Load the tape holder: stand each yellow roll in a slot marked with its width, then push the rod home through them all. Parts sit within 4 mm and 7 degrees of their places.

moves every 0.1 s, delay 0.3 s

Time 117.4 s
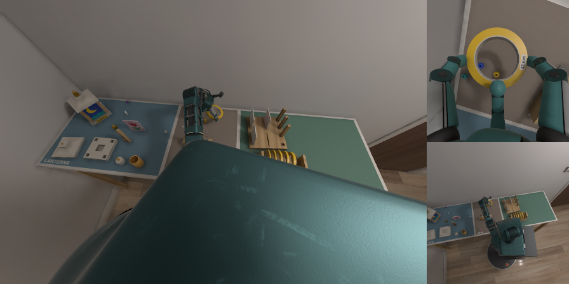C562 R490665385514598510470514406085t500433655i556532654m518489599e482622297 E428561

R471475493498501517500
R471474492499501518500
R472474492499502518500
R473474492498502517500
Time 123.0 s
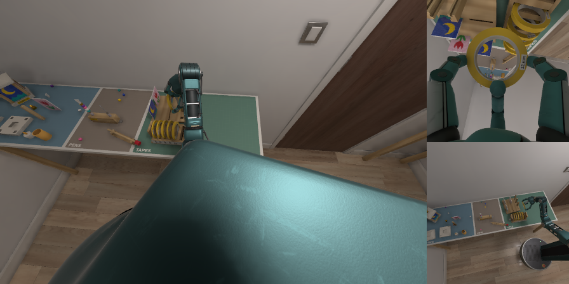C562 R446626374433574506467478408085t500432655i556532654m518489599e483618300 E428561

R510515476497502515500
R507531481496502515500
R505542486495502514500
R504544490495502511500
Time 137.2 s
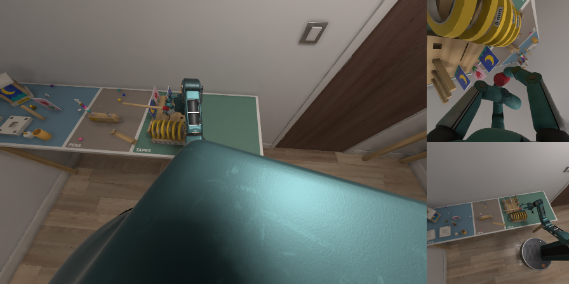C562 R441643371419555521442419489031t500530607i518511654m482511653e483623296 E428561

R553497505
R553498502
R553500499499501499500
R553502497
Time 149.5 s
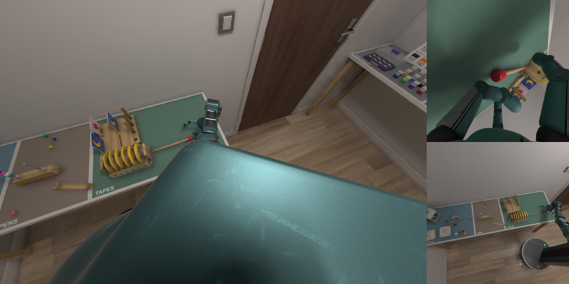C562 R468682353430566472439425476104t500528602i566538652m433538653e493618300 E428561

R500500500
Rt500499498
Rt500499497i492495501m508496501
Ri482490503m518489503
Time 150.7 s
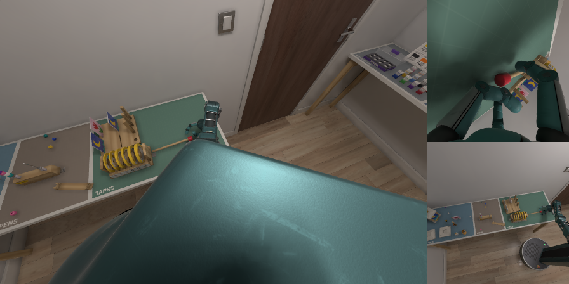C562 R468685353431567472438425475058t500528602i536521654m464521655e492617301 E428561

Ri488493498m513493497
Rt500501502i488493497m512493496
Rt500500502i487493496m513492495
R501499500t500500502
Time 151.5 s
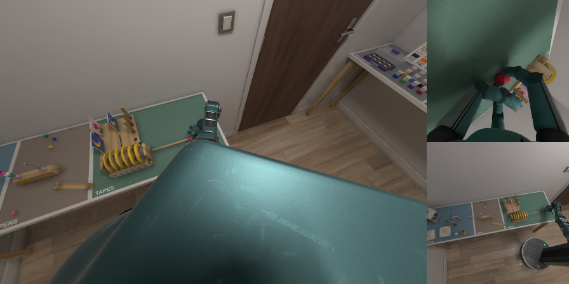C562 R468685353431567472438425475031t500529606i519511654m482510653e492617301 E428561

R511484494498500504500
R511485493499500504500
R509488493499500504500
R507491493499500503500
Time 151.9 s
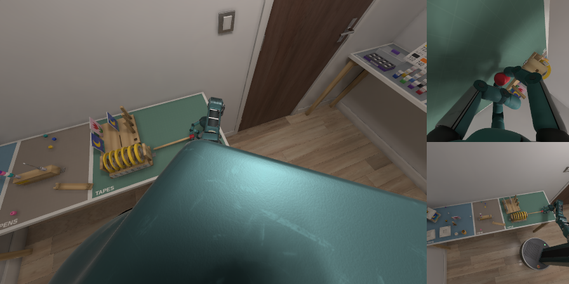C562 R472679353429565473439424477031t500529607i519511654m482510653e495618300 E428561

hold
R500498499
hold
hold
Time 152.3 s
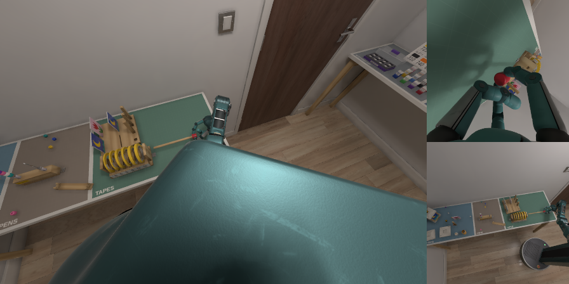C562 R476673351426561472443421478031t500529607i519511654m482510653e498621298 E428561

hold
hold
hold
R496500498499499501500
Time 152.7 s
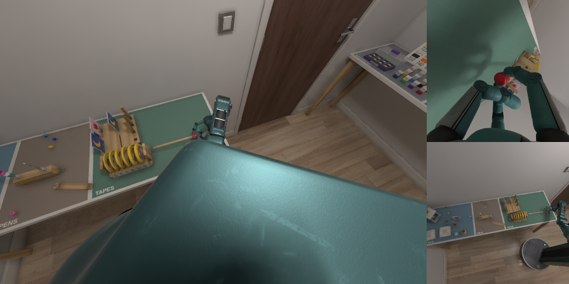C562 R476673350426561472443421478031t500529607i519511654m482510653e498621297 E428561

R492500497499498501500
R490499496500497501500
R491499496500498501500
R495500497499499501500
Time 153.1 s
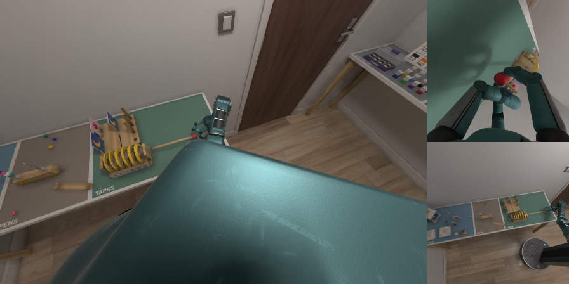C562 R475673350426560471444420478031t500529606i519511654m482510653e498621298 E428561

hold
R500499500
hold
hold
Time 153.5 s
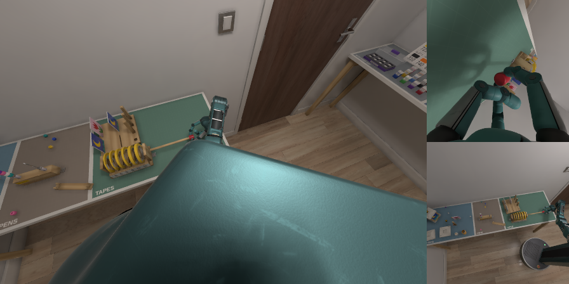C562 R472672348426559468446419477031t500529607i519511654m482510653e496621297 E428561

hold
hold
R494500498
R487500495
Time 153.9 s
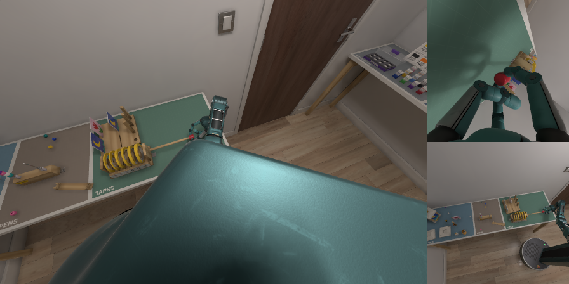C562 R472672348426559468446419477031t500529606i519511654m482510653e496621297 E428561

R481500493
R477500492
R472500490
R467500488
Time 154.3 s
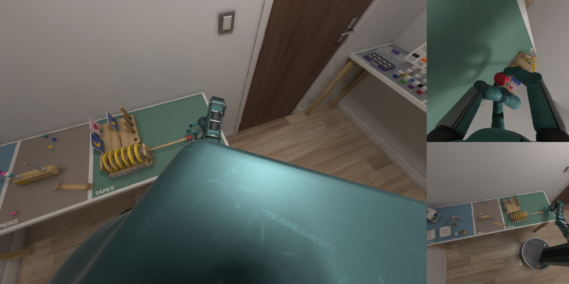C562 R468672347426559468446419477031t500529607i519511654m482510653e495623296 E428561

R464500486
R462500486
R462499486
R463499486
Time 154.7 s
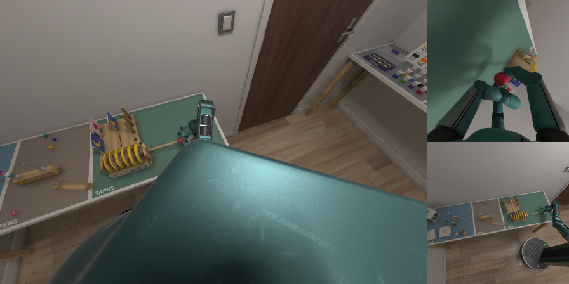C562 R457672343426559468446419477031t500529607i519511654m482510653e489628291 E428561

R467500487
R472500489
R484500494
hold
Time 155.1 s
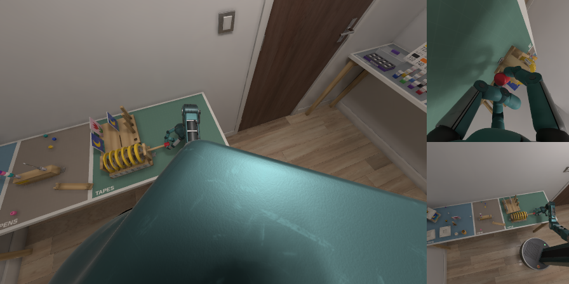C562 R440672336426559468446419477031t500529606i519511654m482510653e482632286 E428561

R500499500500500501500
hold
R500500500
hold
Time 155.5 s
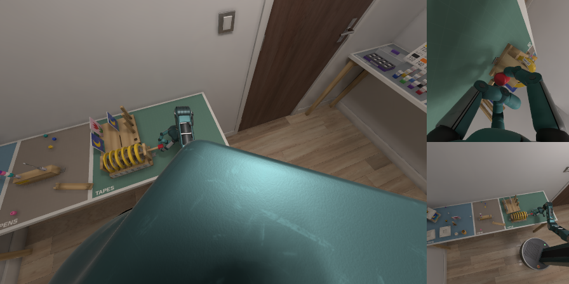C562 R433672333426559468446419477031t500529607i519511654m482510653e478633284 E428561

hold
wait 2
R492500497
R484500495
R481500493
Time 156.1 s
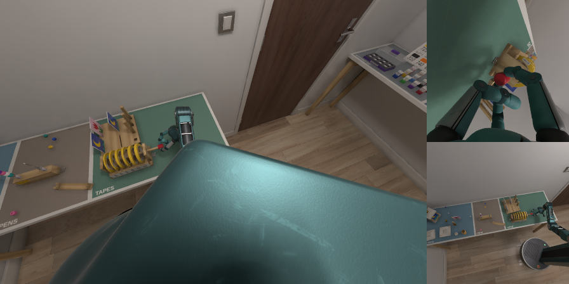C562 R433672333425558468446419477031t500529607i519511654m482510653e478633284 E428561

R482500493
R484500494
R486500494
R488500495
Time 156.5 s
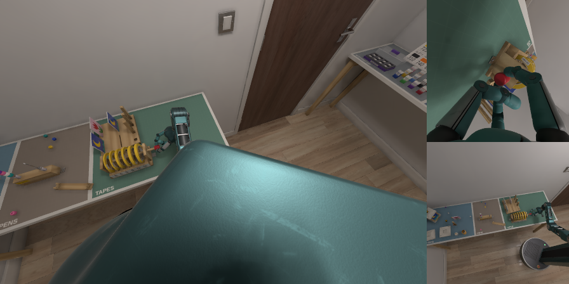C562 R427672332426559468446419477031t500529606i519511654m482510653e476633283 E428561

R489500496
R493500498
R498500499
hold
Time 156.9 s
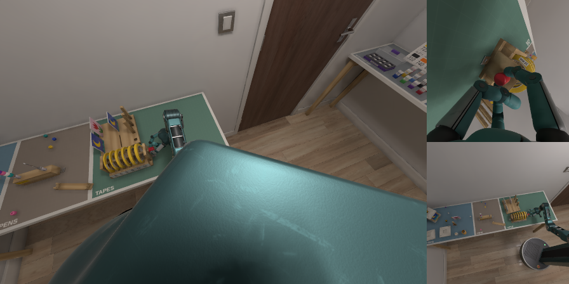C562 R421672329426559468446419477031t500529607i519511654m482510653e473634281 E428561

hold
hold
hold
hold
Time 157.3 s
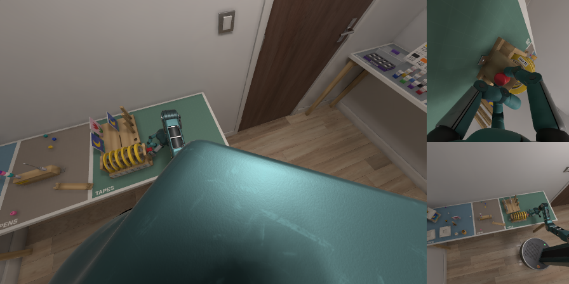C562 R419672328425559468446419477031t500529606i519511654m482510653e473634281 E428561

hold
Ri509505500m491505500
Ri508504499m493504499
Ri507504498m493504498
R500500500500500499500i509505499m491505499
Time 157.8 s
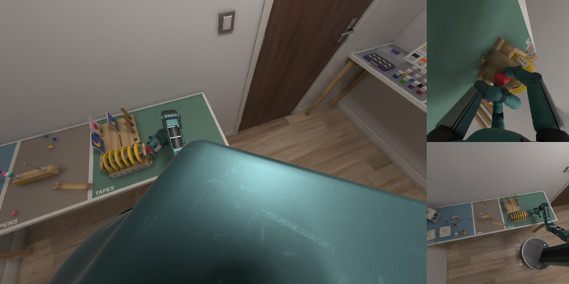C562 R419672328425558468446419477031t500529607i519511654m482510653e473634281 E428561

Ri506503500m493504500
hold
Ri501500500
hold
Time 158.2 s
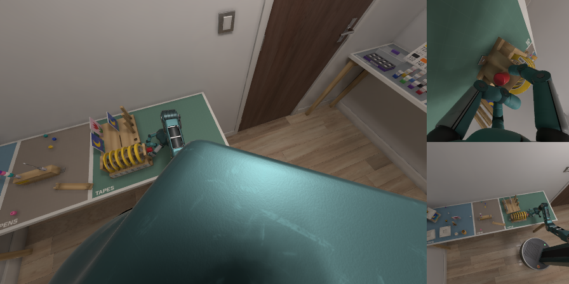C562 R419672329426559468446419477046t500529607i529516653m473516652e473634281 E428561

hold
R505496502501500500500
R510491504502500501500
R516485507503500501500
R521480509506501502500
R523476509509502503500
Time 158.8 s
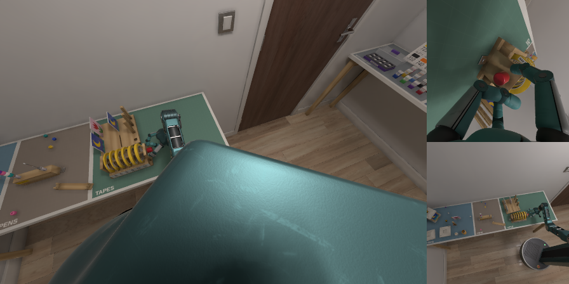C562 R420672329426559468446419477049t500529607i530517653m470517652e473634281 E428561

R523475508510503503500
R520478507510503503500
R515484505508502503500
R508491503
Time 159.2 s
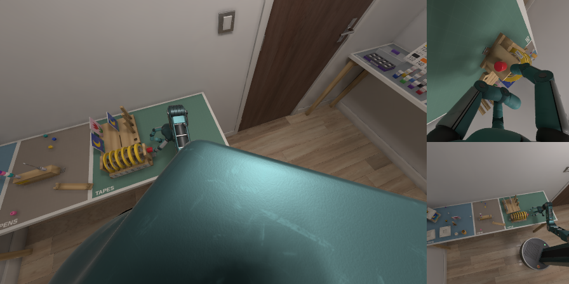C562 R427665332424559473447420472049t500529607i530517653m470518652e477635280 E428561

R502497501501500500500
hold
hold
hold
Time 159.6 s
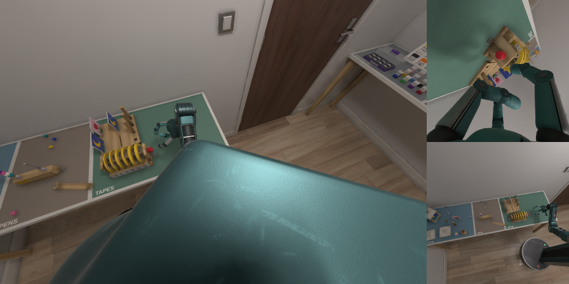C562 R435656335421559484449422463050t500529607i530517653m470518652e481636279 E428561

hold
hold
hold
hold
hold
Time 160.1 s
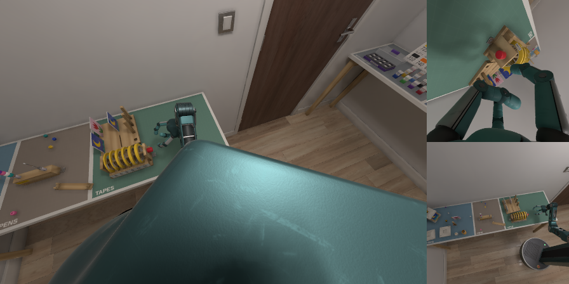C562 R435656335421559484449422463050t500529606i530517653m470518652e481636279 E428561

hold
hold
hold
hold
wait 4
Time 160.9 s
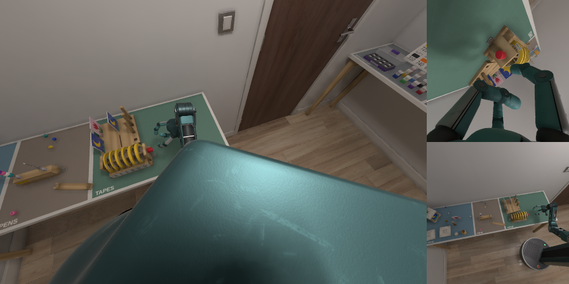C562 R435656335421559484449422463050t500529606i530517653m470518652e481636279 E428561

hold
hold
hold
hold
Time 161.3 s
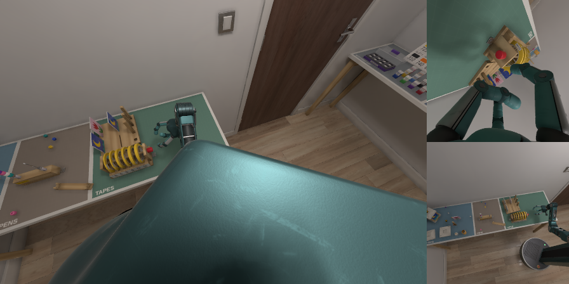C562 R435656335421559484449422463049t500529607i530517653m470518652e481636279 E428561

done
